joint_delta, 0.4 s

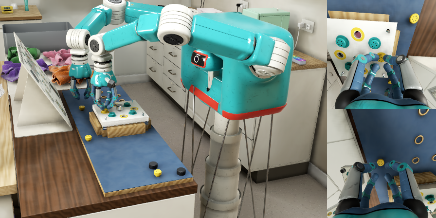R joints 93 47 -90 83 102 -78 -71, 525 -192 78, -1 -1 -100, -55 84 0, 26, tips 0 -20 123, 19 0 122, 0 19 122, -19 0 123. L joints 114 16 -109 67 -52 67 106, 485 -23 97, -1 0 -100, 70 71 -1, 18, tips 0 14 123, 16 0 123, 0 -17 123, -16 0 123. Torso joints 447. Base. Camera 847 1300 656, -37 -84 -39, -92 39 3

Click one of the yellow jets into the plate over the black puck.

R495500506502495499447504t500498499i502500501m500503501r497500501 L494496497499497494502486t500493498i491500497m500509497r509500497 B500500500
